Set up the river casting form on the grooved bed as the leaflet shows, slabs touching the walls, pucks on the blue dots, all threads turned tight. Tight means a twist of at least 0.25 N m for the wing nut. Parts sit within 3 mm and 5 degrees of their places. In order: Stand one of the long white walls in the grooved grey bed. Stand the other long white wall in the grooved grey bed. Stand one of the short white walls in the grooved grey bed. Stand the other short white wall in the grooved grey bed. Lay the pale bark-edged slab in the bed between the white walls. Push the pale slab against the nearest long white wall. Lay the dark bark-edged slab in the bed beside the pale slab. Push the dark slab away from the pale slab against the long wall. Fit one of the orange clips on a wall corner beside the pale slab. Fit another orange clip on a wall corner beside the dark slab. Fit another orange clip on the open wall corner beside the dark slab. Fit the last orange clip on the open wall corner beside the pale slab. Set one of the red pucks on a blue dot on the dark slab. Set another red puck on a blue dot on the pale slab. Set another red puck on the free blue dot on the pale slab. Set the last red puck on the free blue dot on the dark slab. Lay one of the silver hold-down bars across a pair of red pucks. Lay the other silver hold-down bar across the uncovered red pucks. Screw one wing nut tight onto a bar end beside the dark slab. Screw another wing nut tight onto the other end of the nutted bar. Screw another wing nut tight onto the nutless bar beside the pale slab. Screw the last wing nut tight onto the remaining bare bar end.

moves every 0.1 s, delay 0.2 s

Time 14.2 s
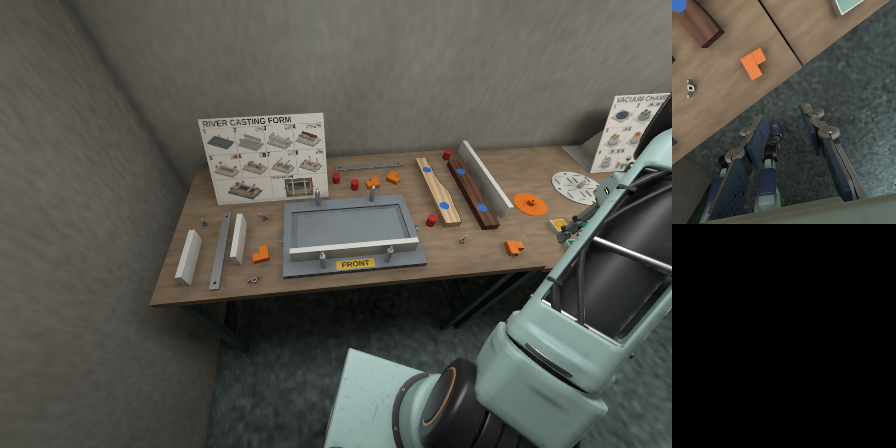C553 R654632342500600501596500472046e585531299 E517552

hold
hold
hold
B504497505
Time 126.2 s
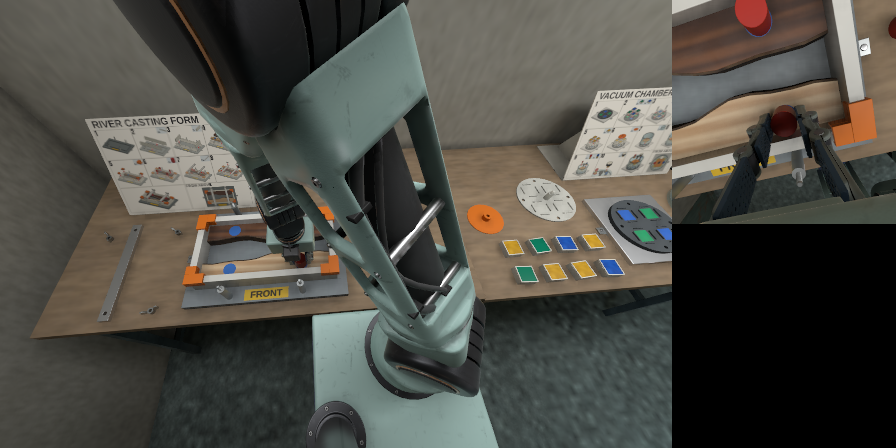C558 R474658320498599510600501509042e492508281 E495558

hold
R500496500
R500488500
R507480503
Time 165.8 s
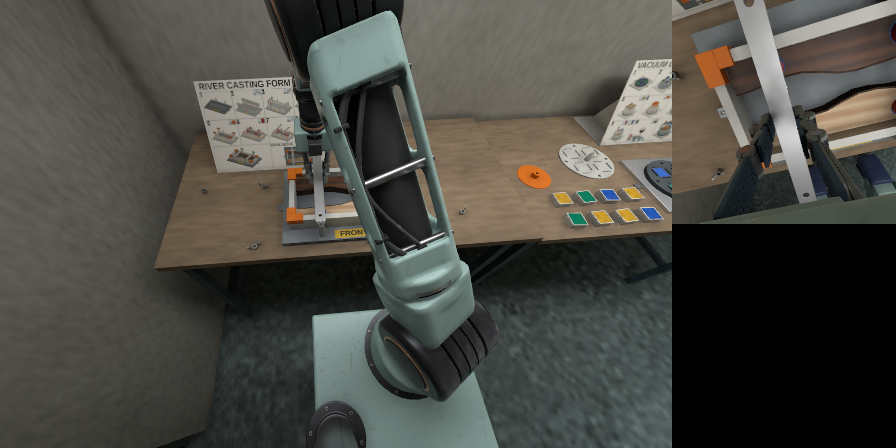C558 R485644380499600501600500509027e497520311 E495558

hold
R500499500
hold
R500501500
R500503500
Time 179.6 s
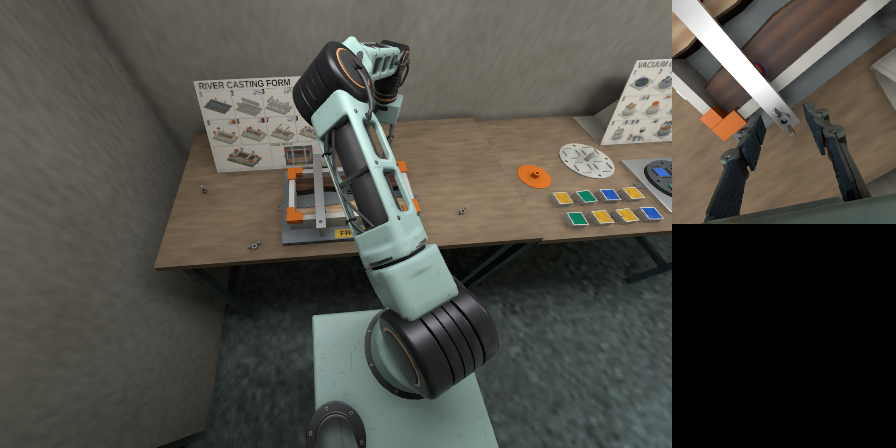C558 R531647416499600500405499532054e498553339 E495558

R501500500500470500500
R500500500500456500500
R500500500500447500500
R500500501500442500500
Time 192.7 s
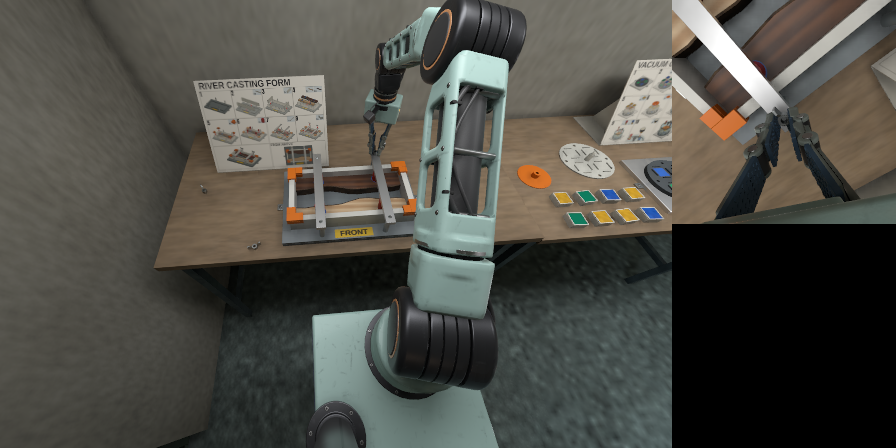C558 R532647416500600501406500535014e540539337 E495558

R500500500500556500500
R500500500500558500500
R500500500500559500500
R500500500500560500500e482500501
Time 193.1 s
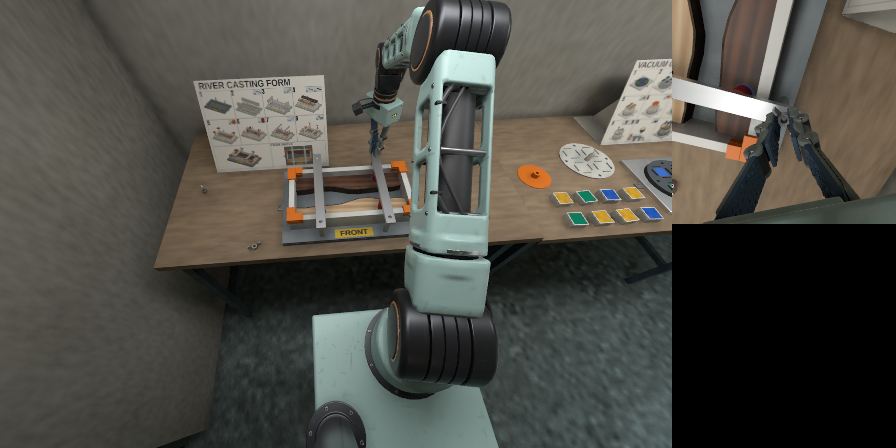C558 R532647416500600501459499591014e534538337 E495558

R500500500500560500500
R500500500500560500500
R500500500500558500500
R500500500499559500500
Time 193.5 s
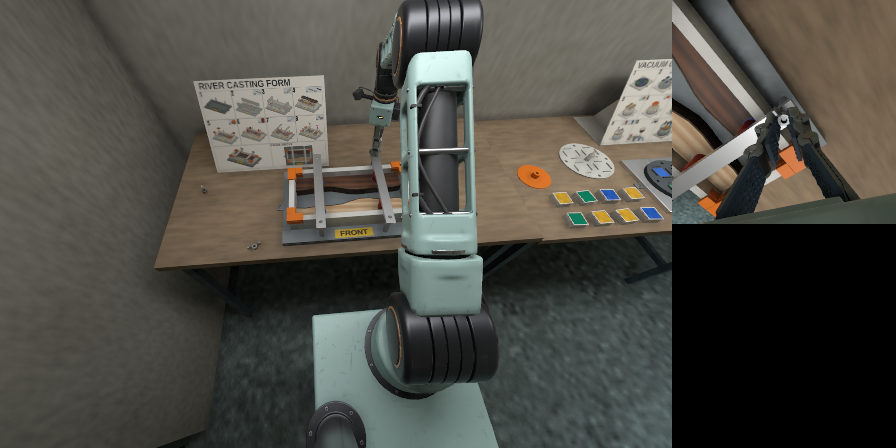C558 R532647416500600501546499589014e527538337 E495558

R500500500499560500500
R500500500500560500500
R500500500500559500500e482504500
R500500500500560500500
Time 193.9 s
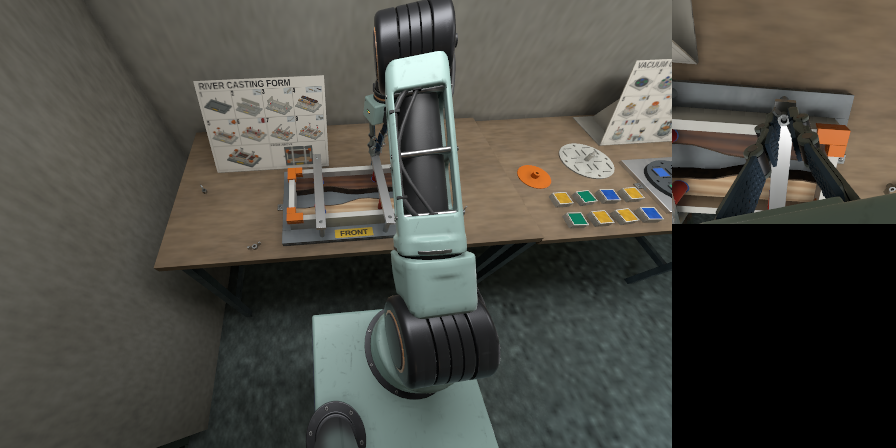C558 R532647416499600500598500521014e520540338 E495558

R500500500500558500500
R500500500500558500500
R500500500499559500500
R500500500499560500500
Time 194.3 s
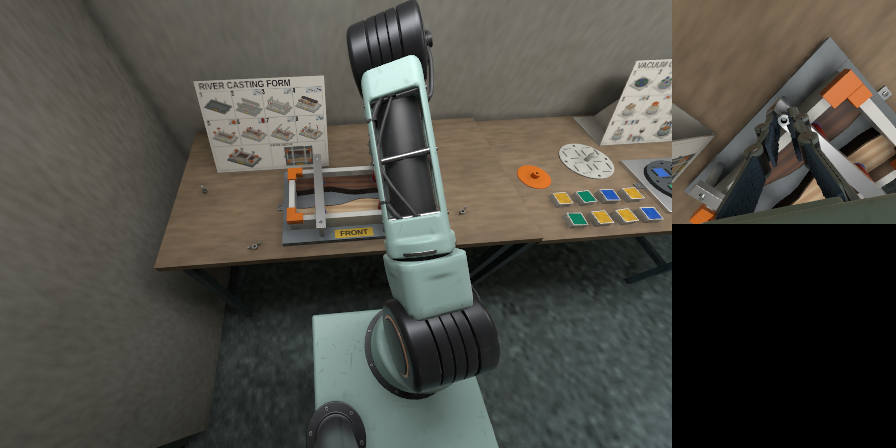C558 R532647416499600501579501438014e513542338 E495558

R500500500500560500500
R499500500500558499500
R499500500499558499500e484511501
R500500500500559500500
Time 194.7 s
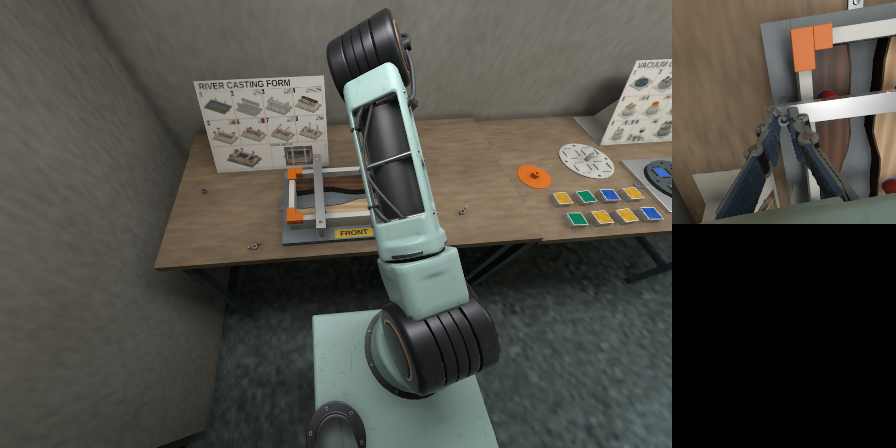C558 R532648416499600501501501400014e508545338 E495558

R500500500500558500500
R500500500500558500500
R500500500500558500500
R500500500499559500500e488512501
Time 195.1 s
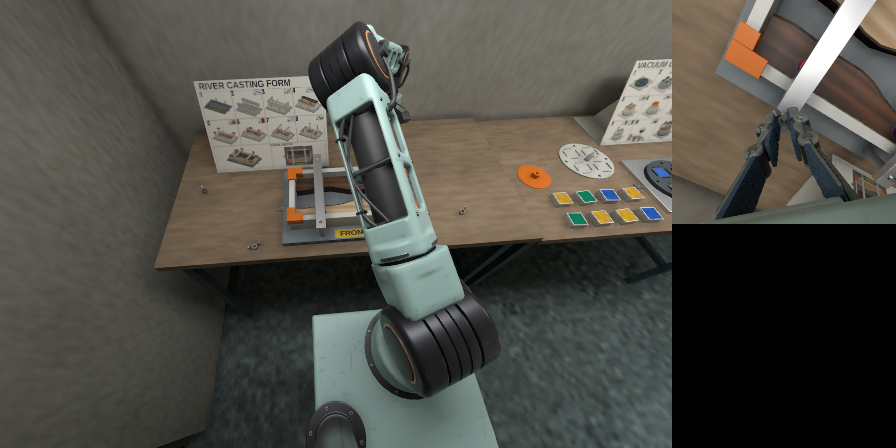C558 R532648416499600501423500436014e502549338 E495558

R500500500499553500500
R500500500500544500500
R500500500500530500500
R500500500500513500500
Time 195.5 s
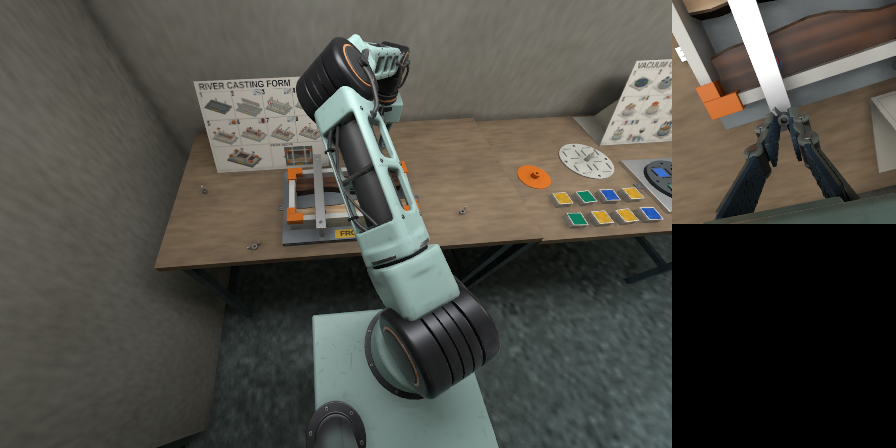C558 R532648416499600500400499504014e499553339 E495558

hold
hold
R500500500500500500540
hold
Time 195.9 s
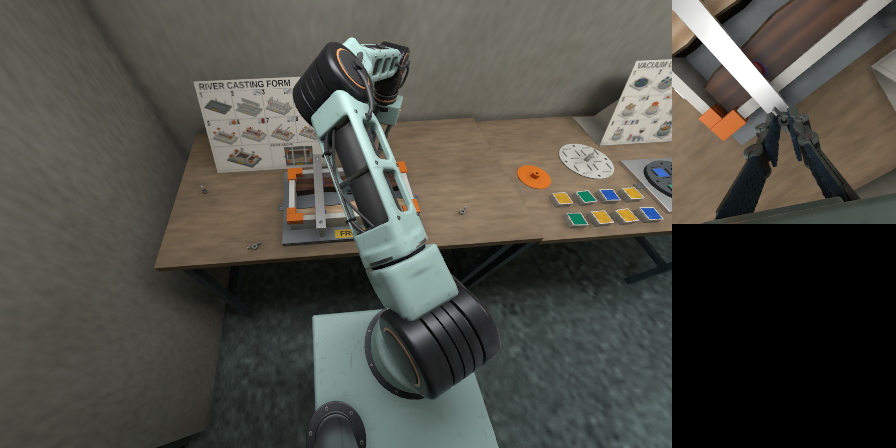C558 R531648416499600500405499531014e498554339 E495558

hold
hold
hold
hold
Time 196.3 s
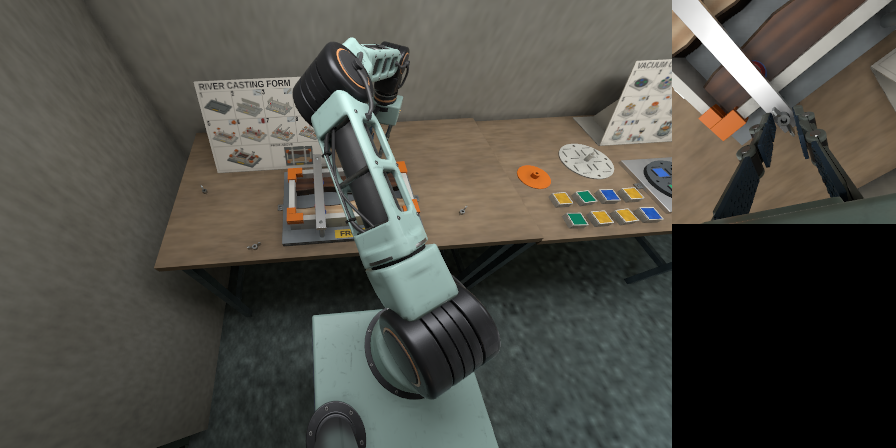C558 R531648416499600501405499531040e498554339 E495558

R500500500500498500500
R500500500500485500500
R500499500500470500500
R500499500500456500500
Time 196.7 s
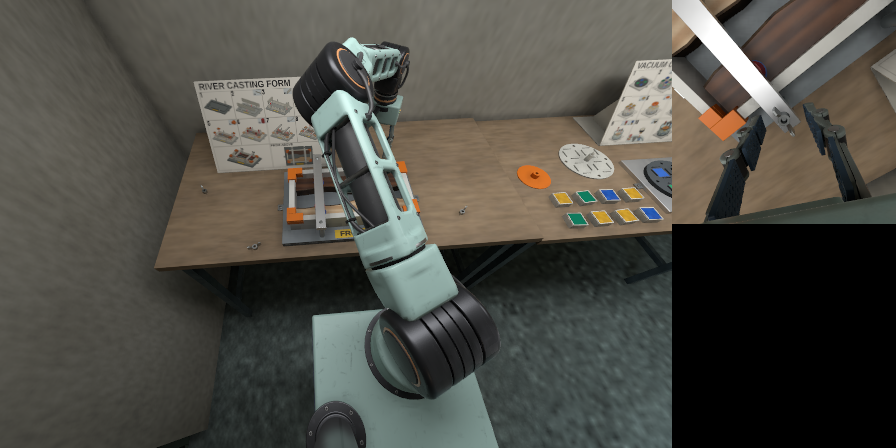C558 R531648416499600500404499527054e498553339 E495558

R500500500500447499500e507494500
R500500500500442500500
R500500500500442500500
R501500500501441500500
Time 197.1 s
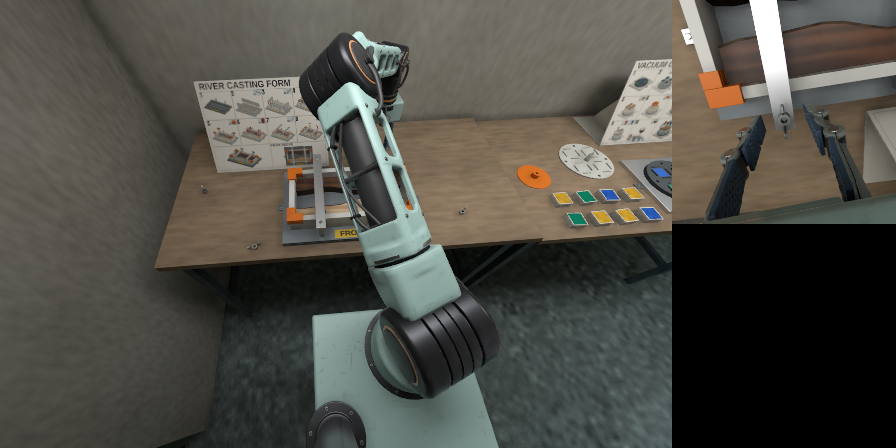C558 R531648416500600500409500459054e502550338 E495558

R500500500500442500500e509492499
R500500500500441500500
R499500500500440500500
R500500499500441500500
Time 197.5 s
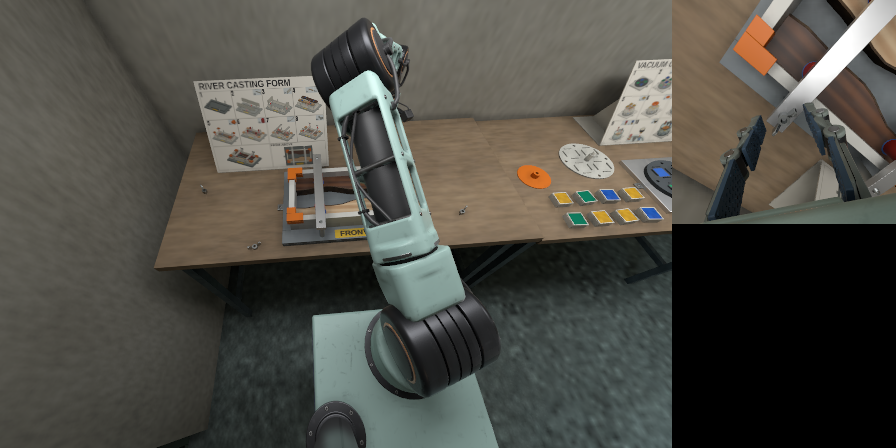C558 R532648416500600500473500404054e507546338 E495558

R500500500500441500500
R500500500500440500500
R500499500500442500500e512495499
R500499500500442500500
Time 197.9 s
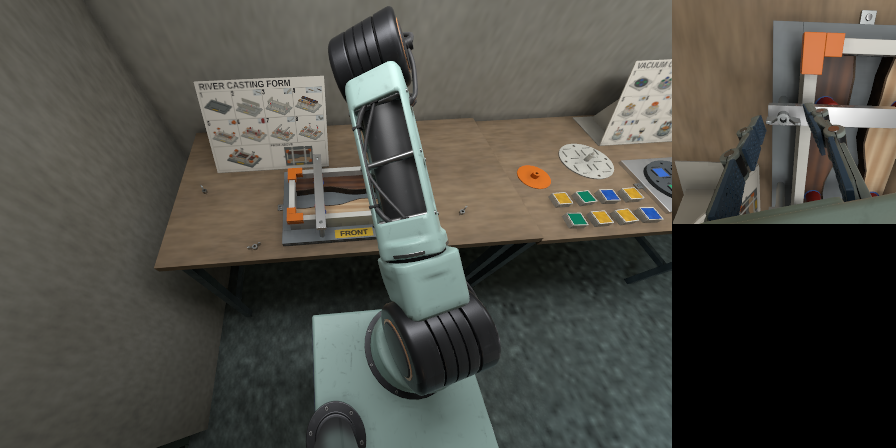C558 R532648416500600501549501413054e512543338 E495558

R500500500500442500500
R500500500500441500500
R500500500500441500500
R500500500500441500500
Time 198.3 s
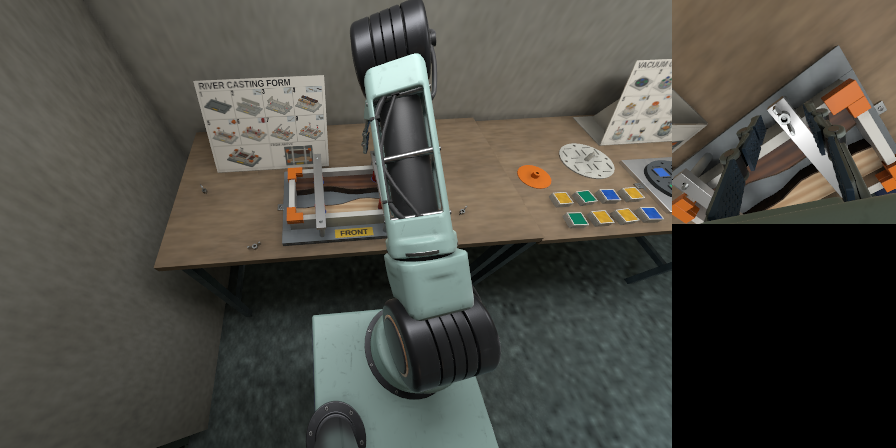C558 R532647416500600501600500493054e519540337 E495558

R500500500500441500500e513497500
R500500500500443500500
R500500500500441500500
R501500500500441500500
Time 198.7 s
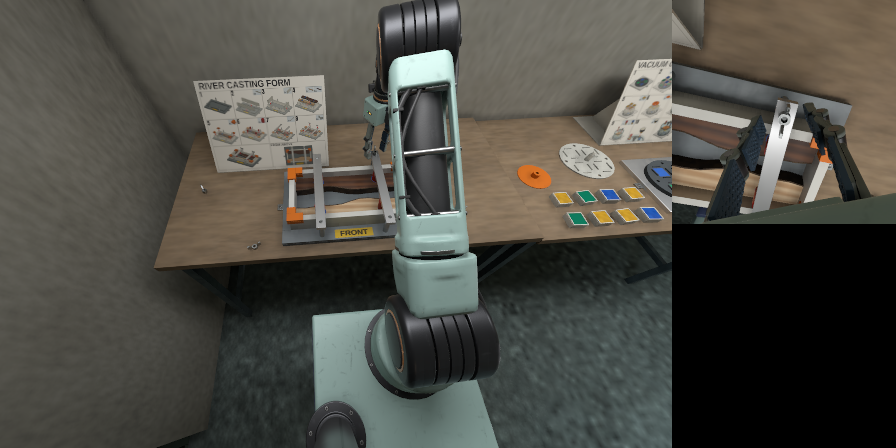C558 R532647416500600501569499572054e525538337 E495558

R500500500500442500500
R499500500500442500500
R500500500500441500500
R500500500500441500500e513501500
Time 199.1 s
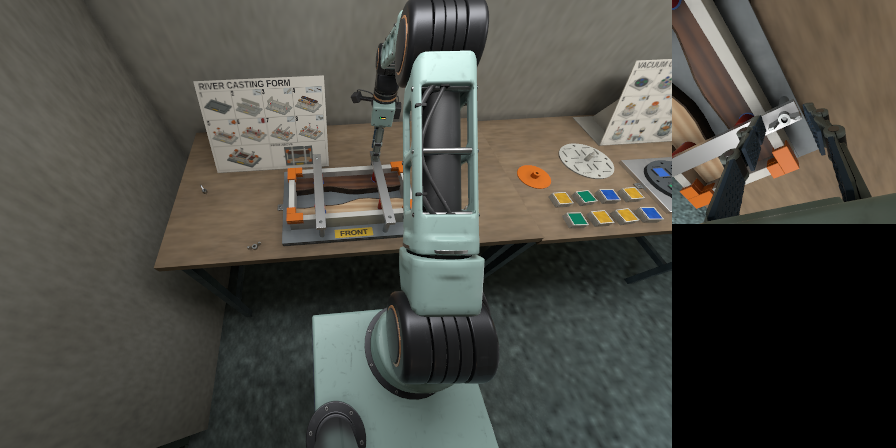C558 R532647416500600501488499599054e533538337 E495558

R500500500500443500500
R500500500500450500500
R501500500500463500500
R500500500500479500500
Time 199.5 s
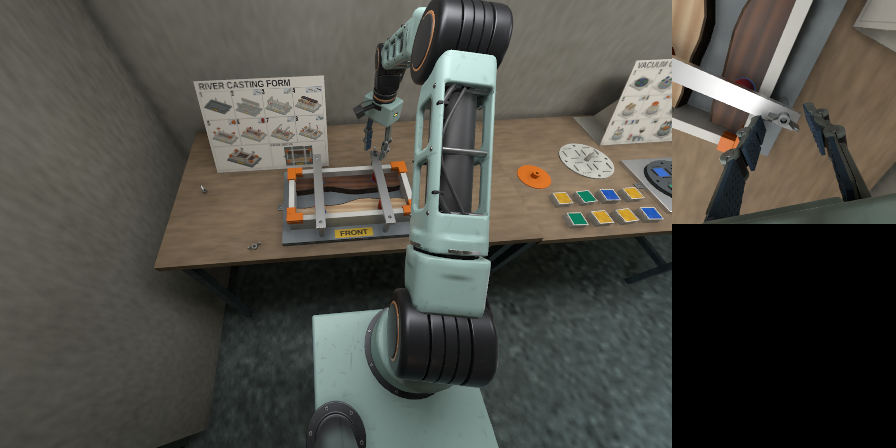C558 R532647416500600501417500555054e539539337 E495558

hold
hold
R501500500500500500500
hold
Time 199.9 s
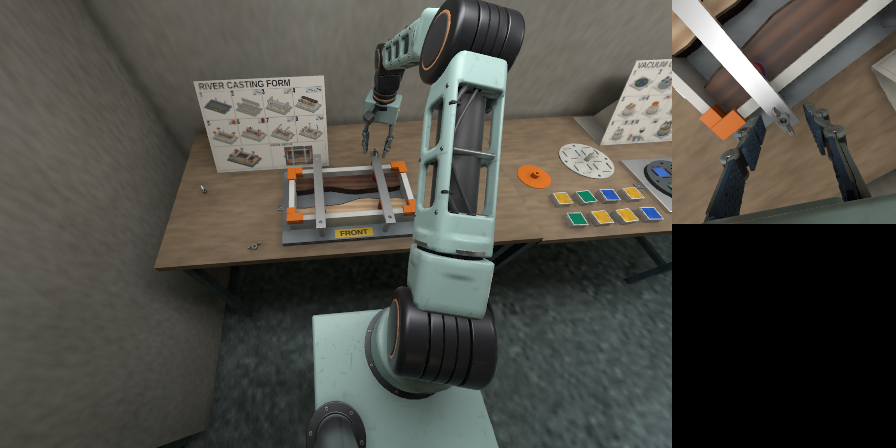C558 R532647416500600501405500532054e540539337 E495558

R500500500
R500500500500500500460
R500500500500500500460
R500500500500500500460
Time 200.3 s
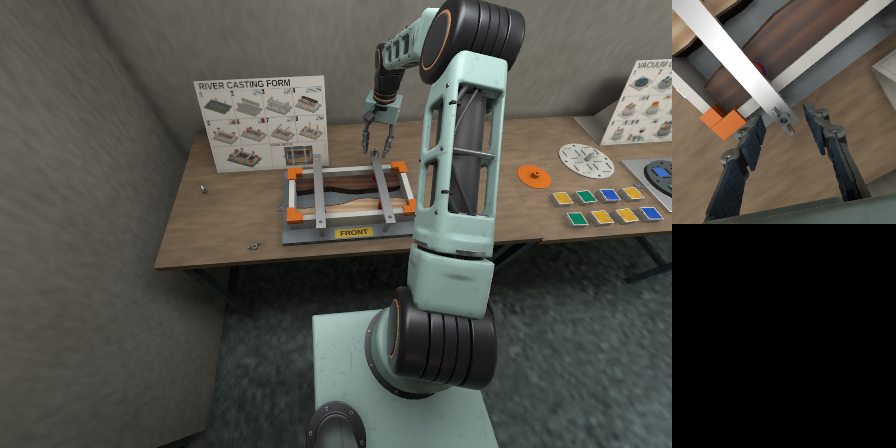C558 R532647416500600501405500531054e540539337 E495558

R500500500500500500460
R500500500500500500466
hold
hold
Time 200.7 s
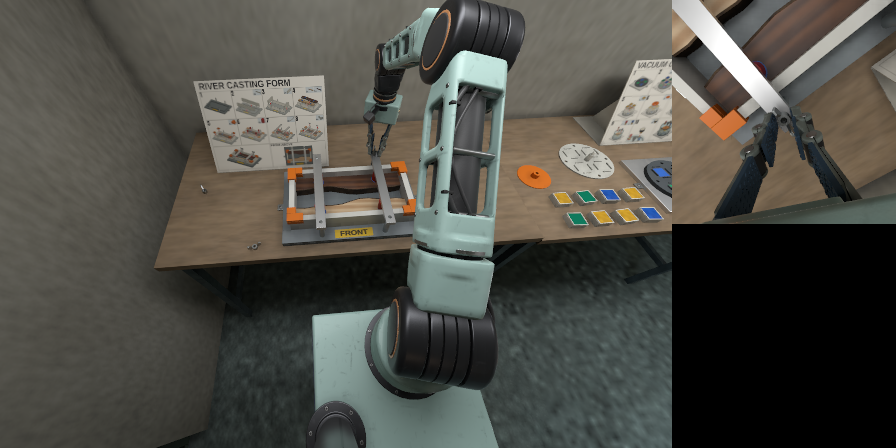C558 R532647416500600501405500531015e540539337 E495558

hold
R500500500500503501500
R500500500500515501500
R500500500500530500500
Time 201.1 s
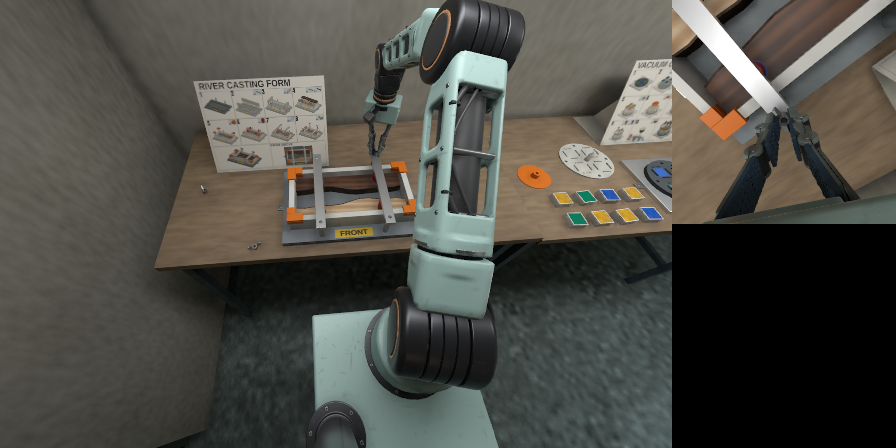C558 R532647416500600501406500533014e540539337 E495558

R499500500500544500500
R500500500500554500500
R500500500500558500500
R500500500500558500500
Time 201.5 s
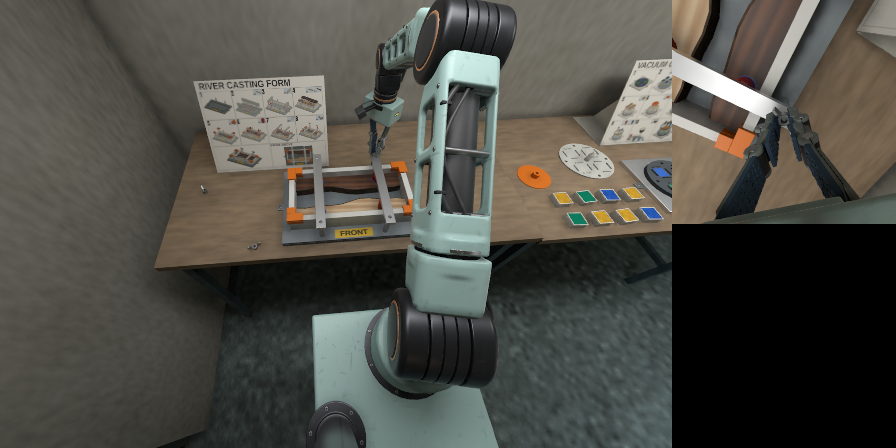C558 R532647416499600501442499581014e536538337 E495558

R500500500499559500500
R500500500499560500500e480502501
R500500500499558499500
R500500499499558499500
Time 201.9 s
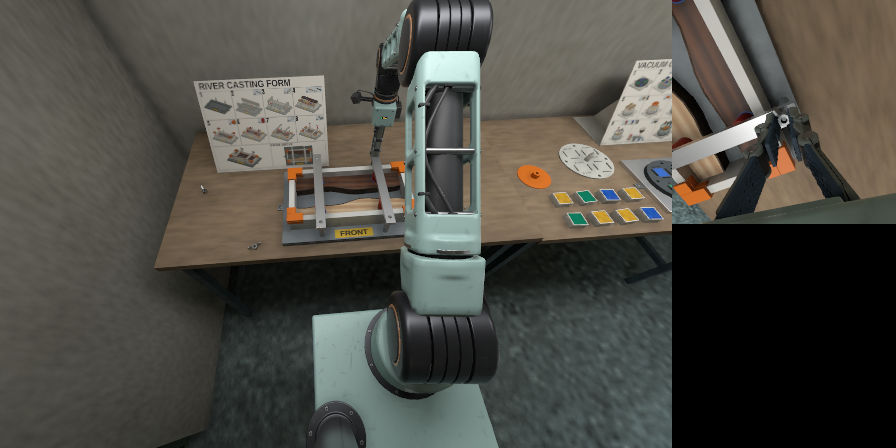C558 R532647416499600501515499599014e531538337 E495558

R500500499500558500500
R500500499500559500500
R500500499499559500500
R500500499499558500500
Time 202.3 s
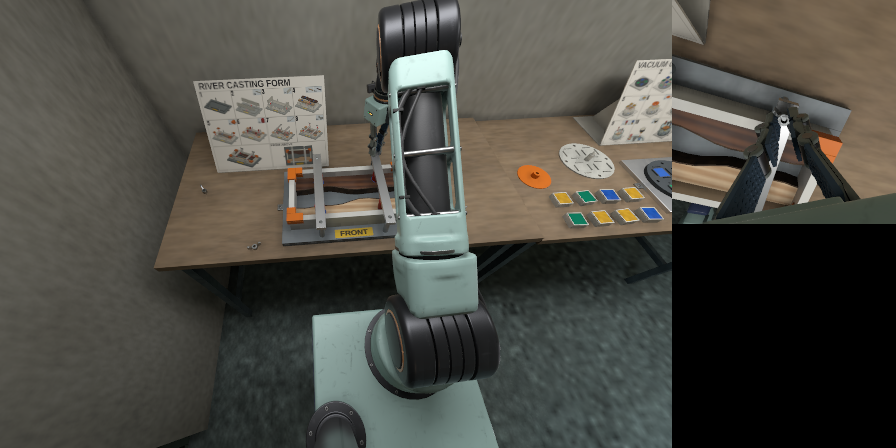C558 R532647416499600501591500541014e522539337 E495558

R500500499499560500500
R499500499499559500500
R499500499499560500500
R499500499499560500500e482508501
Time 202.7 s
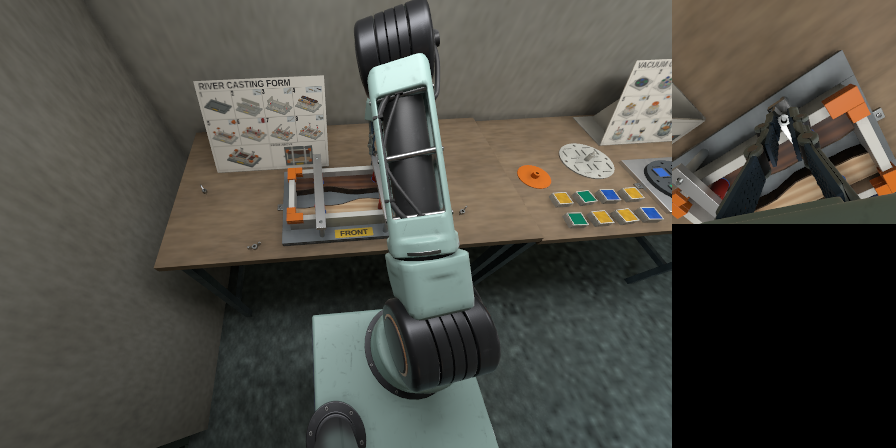C558 R532647416499600501590501457014e516541338 E495558

R499500499499557500500
R499500499499559500500
R499500499499560500500
R499500499499559500500
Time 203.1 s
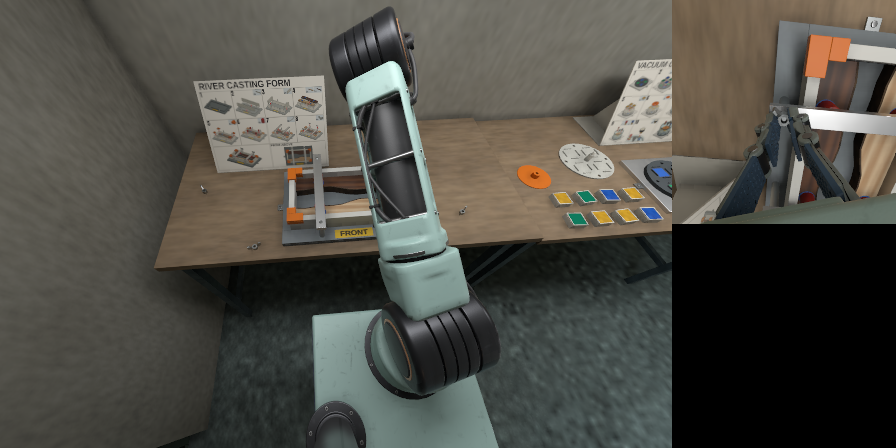C558 R532648416499600501523501403014e509544338 E495558

R499500500499559500500
R499500500499558500500
R499500500500559500500e486511501
R499500500500559500500
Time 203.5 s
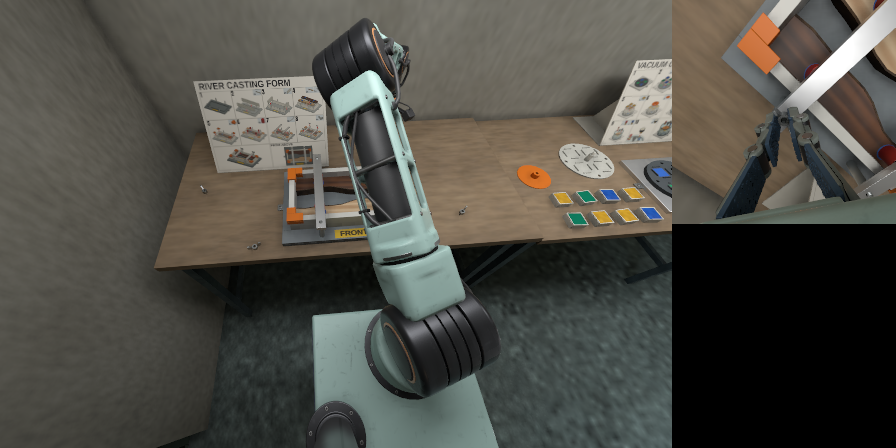C558 R532648416499600500440500420014e504548338 E495558

R499500500500559500500
R499500500499558500500
R499500500499550500500
R500500500500537500500
